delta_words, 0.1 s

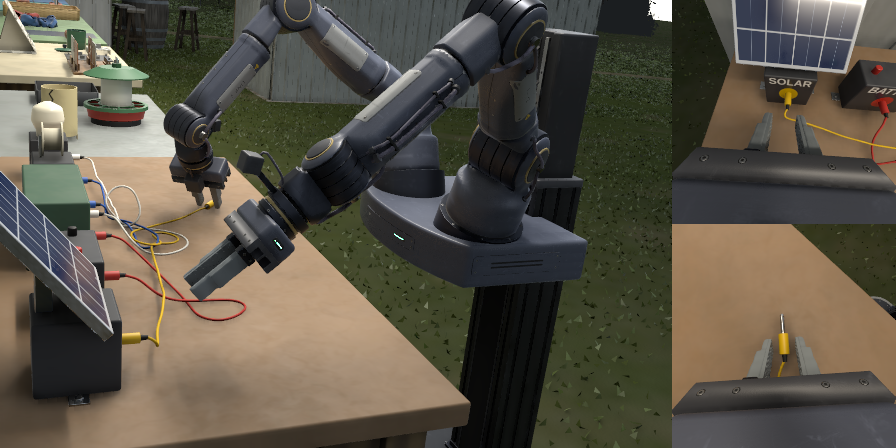R -227 483 1598, 13 82 56, 97 0 -23, 30. L -137 384 909, -71 64 -28, -37 0 93, 31. Base. Camera 502, 3 30 95, 100 -9 0

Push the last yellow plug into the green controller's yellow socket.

R down 3 away 1 L right 0 B500500500
